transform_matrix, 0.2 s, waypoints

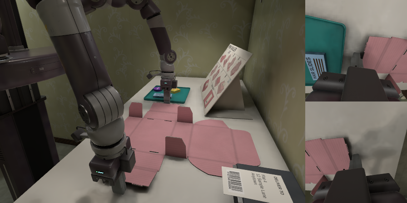R 467 -253 13, -1 13 -99, 0 -99 -13, 0. L 464 287 13, 0 -12 -99, 0 -99 12, 0. Base. Camera 647 -552 365, -27 89 -37, 96 28 -3
right matrix: 1.000 0.001 -0.008 0.467 0.002 -0.991 0.131 -0.253 -0.008 -0.131 -0.991 0.013; gripper: 0.000
left matrix: 1.000 0.004 0.003 0.464 0.005 -0.992 -0.124 0.287 0.003 0.124 -0.992 0.013; gripper: 0.000
base: 0.000 0.000 0.000

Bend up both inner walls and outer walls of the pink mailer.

right matrix: 1.000 -0.001 -0.011 0.468 0.002 -0.971 0.240 -0.244 -0.011 -0.240 -0.971 0.018
left matrix: 1.000 0.005 0.001 0.465 0.005 -0.972 -0.234 0.278 -0.001 0.234 -0.972 0.016
